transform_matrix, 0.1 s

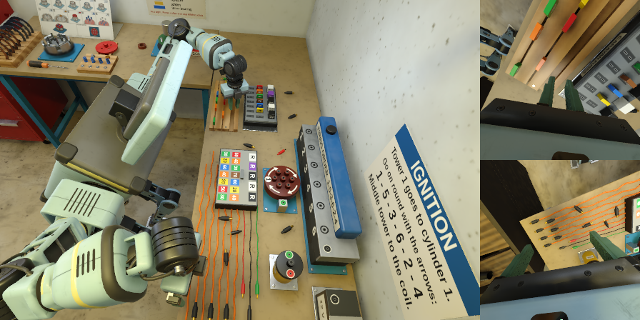R 440 -373 268, 0 0 -100, 0 100 0, 110. L 412 390 83, 1 0 -100, 84 55 1, 21. Base. Camera 543 -495 912, -5 58 -81, 98 17 6
right matrix: -1.000 0.000 -0.001 0.440 0.000 1.000 0.001 -0.373 0.001 0.001 -1.000 0.268; gripper: 0.110
left matrix: -0.546 0.838 0.015 0.412 0.838 0.546 -0.001 0.390 -0.009 0.012 -1.000 0.083; gripper: 0.021
base: 0.000 0.000 0.000

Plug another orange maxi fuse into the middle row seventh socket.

right matrix: -1.000 0.000 0.000 0.440 0.000 1.000 0.000 -0.373 0.000 0.000 -1.000 0.268
left matrix: -0.222 0.975 0.005 0.375 0.975 0.222 -0.002 0.379 -0.003 0.004 -1.000 0.072; gripper: 0.024
